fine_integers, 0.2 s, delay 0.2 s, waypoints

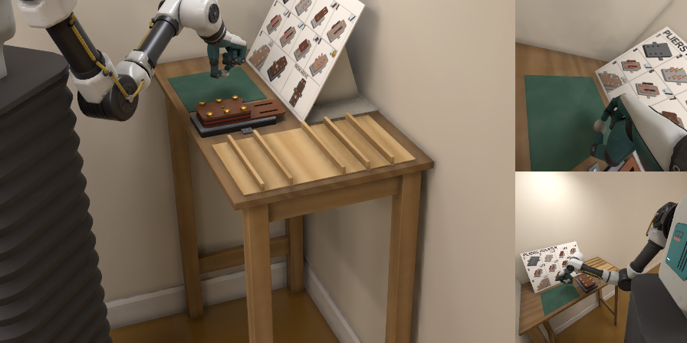R 547 -262 56, 1 0 -100, 100 -8 1, 12, tips 18 28 107, 18 65 108, 7 45 65, -10 41 58, -22 41 52. Base. Camera -1104 -1148 851, 78 38 -50, 42 -91 -4
54700,-26228,5616,23107,21269,105,1219,1768,2770,10658,1752,6518,10796,651,4460,6485,-1030,4141,5805,-2162,4119,5249,0,0,0

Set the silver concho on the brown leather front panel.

48281,-29368,5753,26121,17536,1,0,1726,3068,10505,1761,6067,10645,652,4468,6486,-967,4100,5861,-2112,4119,5235,44,71,1
